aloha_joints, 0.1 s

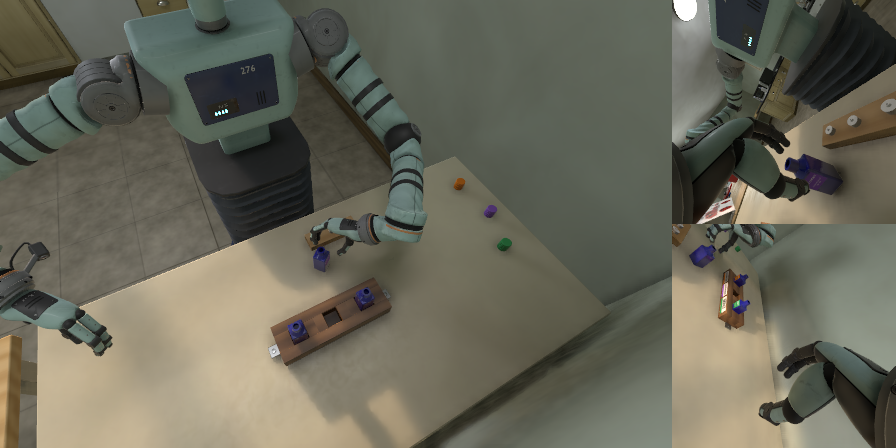R joints 5 78 10 112 107 -58 -17, 468 -389 203, 39 -3 -92, 65 71 26, 45, tips 13 10 104, 20 68 105, 5 68 105. L joints 51 30 -35 81 145 -116 -56, 428 56 91, -5 -38 -92, 74 60 -29, 47, tips 13 -10 105, 20 -69 105, 5 -69 105. Torso joints 284. Base. Camera 750 -101 724, -48 26 -83, 46 89 1
[0.896, 0.531, -0.605, 1.418, 2.532, -2.019, -0.979, 0.58, 0.013, -0.010, 0.105, 0.020, -0.069, 0.105, 0.005, -0.069, 0.105, 0.079, 1.359, 0.182, 1.955, 1.863, -1.014, -0.295, 0.56, 0.013, 0.010, 0.104, 0.020, 0.068, 0.105, 0.005, 0.068, 0.105, 0.284, 0.000, 0.000, 0.000]

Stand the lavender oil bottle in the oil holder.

[0.857, 0.461, -0.593, 1.370, 2.447, -2.017, -1.023, 0.51, 0.013, -0.014, 0.105, 0.020, -0.065, 0.105, 0.005, -0.065, 0.105, 0.079, 1.359, 0.182, 1.955, 1.863, -1.013, -0.296, 0.57, 0.012, 0.010, 0.105, 0.020, 0.068, 0.105, 0.005, 0.068, 0.105, 0.284, 0.000, 0.000, 0.000]
